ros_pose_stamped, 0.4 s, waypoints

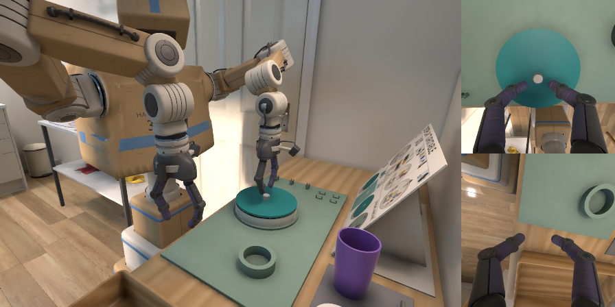R 356 -219 122, -1 3 -100, 98 21 0, 45, tips 0 -31 146, 0 30 146. L 396 76 92, 0 0 -100, 4 -100 0, 34, tips 0 26 146, 0 -25 147. Base. Camera 705 -500 410, -58 75 -32, 79 61 1
right_pose: {position: {x: 0.3557, y: -0.2187, z: 0.1220}, orientation: {x: -0.627, y: -0.779, z: -0.009, w: 0.013}}
right_gripper: {position: 0.0445}
right_thumb: {thumb_x: 0.0000, thumb_y: -0.0308, thumb_z: 0.1464}
right_index: {index_x: 0.0000, index_y: 0.0303, index_z: 0.1463}
left_pose: {position: {x: 0.3957, y: 0.0763, z: 0.0921}, orientation: {x: -1.000, y: -0.023, z: 0.000, w: 0.000}}
left_gripper: {position: 0.0343}
left_thumb: {thumb_x: 0.0000, thumb_y: 0.0255, thumb_z: 0.1456}
left_index: {index_x: 0.0000, index_y: -0.0254, index_z: 0.1465}
base: {forward: 0.0000, left: 0.0000, turn_left: 0.000}

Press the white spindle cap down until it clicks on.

right_pose: {position: {x: 0.3555, y: -0.2187, z: 0.1221}, orientation: {x: -0.627, y: -0.779, z: -0.009, w: 0.013}}
right_index: {index_x: 0.0000, index_y: 0.0305, index_z: 0.1463}
left_pose: {position: {x: 0.3523, y: 0.0866, z: 0.1424}, orientation: {x: -1.000, y: -0.023, z: 0.000, w: 0.000}}
left_gripper: {position: 0.0351}
left_thumb: {thumb_x: 0.0000, thumb_y: 0.0260, thumb_z: 0.1457}
left_index: {index_x: 0.0000, index_y: -0.0264, index_z: 0.1466}
base: {forward: 0.0000, left: -0.0002, turn_left: 0.000}
